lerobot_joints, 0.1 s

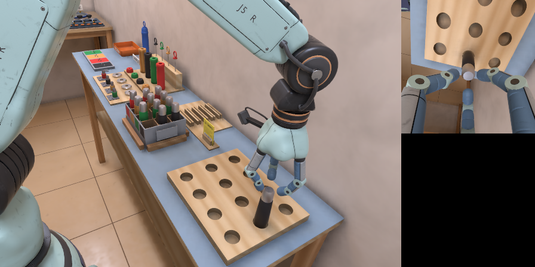R joints 45 16 102 9 55 -12, 327 -328 127, 0 0 -100, 79 -61 0, 31, tips 0 -24 147, 20 12 146, -21 12 147. Torso joints 200. Base. Camera -93 -438 518, 68 47 -57, 60 -80 5
{"j1.pos": 44.8, "j2.pos": 16.4, "j3.pos": 101.6, "j4.pos": 9.0, "j5.pos": 55.0, "j6.pos": -11.9, "grip.pos": 22, "thumb_x.pos": 0.0, "thumb_y.pos": -23.8, "thumb_z.pos": 146.7, "index_x.pos": 20.2, "index_y.pos": 12.0, "index_z.pos": 146.1, "middle_x.pos": -20.5, "middle_y.pos": 11.6, "middle_z.pos": 146.9, "t1.pos": 199.6, "forward.pos": 0.0, "left.pos": 0.0, "turn_left.pos": 0.0}

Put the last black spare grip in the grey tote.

{"j1.pos": 44.7, "j2.pos": 16.8, "j3.pos": 101.9, "j4.pos": 9.1, "j5.pos": 54.2, "j6.pos": -11.9, "grip.pos": 22, "thumb_x.pos": 0.0, "thumb_y.pos": -23.7, "thumb_z.pos": 146.8, "index_x.pos": 20.2, "index_y.pos": 12.1, "index_z.pos": 146.1, "middle_x.pos": -20.5, "middle_y.pos": 11.5, "middle_z.pos": 147.0, "t1.pos": 199.6, "forward.pos": 0.1, "left.pos": 0.0, "turn_left.pos": 0.0}
